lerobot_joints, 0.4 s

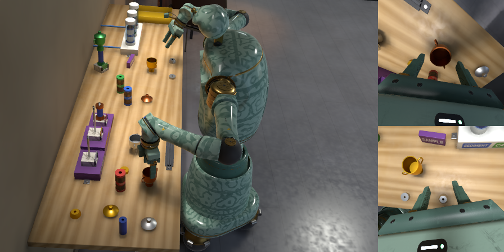R joints 109 125 -94 129 -106 74 -33, 340 -497 117, 49 13 -86, 26 -97 0, 54. L joints 108 96 -95 123 126 -112 83, 364 452 95, -1 1 -100, -33 94 1, 78. Torso joints 225. Base. Camera 314 1604 1259, -6 -77 -63, -100 0 9
{"right_j1.pos": 109.0, "right_j2.pos": 124.6, "right_j3.pos": -94.0, "right_j4.pos": 128.5, "right_j5.pos": -106.4, "right_j6.pos": 74.2, "right_j7.pos": -33.1, "right_grip.pos": 49, "left_j1.pos": 108.4, "left_j2.pos": 96.4, "left_j3.pos": -94.6, "left_j4.pos": 123.3, "left_j5.pos": 126.1, "left_j6.pos": -111.6, "left_j7.pos": 82.7, "left_grip.pos": 71, "t1.pos": 224.9, "forward.pos": 0.0, "left.pos": 0.0, "turn_left.pos": 0.0}

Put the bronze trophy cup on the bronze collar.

{"right_j1.pos": 109.0, "right_j2.pos": 124.6, "right_j3.pos": -94.0, "right_j4.pos": 128.5, "right_j5.pos": -106.5, "right_j6.pos": 74.2, "right_j7.pos": -33.1, "right_grip.pos": 49, "left_j1.pos": 107.3, "left_j2.pos": 96.5, "left_j3.pos": -95.6, "left_j4.pos": 123.4, "left_j5.pos": 123.8, "left_j6.pos": -109.1, "left_j7.pos": 81.5, "left_grip.pos": 71, "t1.pos": 224.8, "forward.pos": -0.1, "left.pos": 0.0, "turn_left.pos": 0.0}
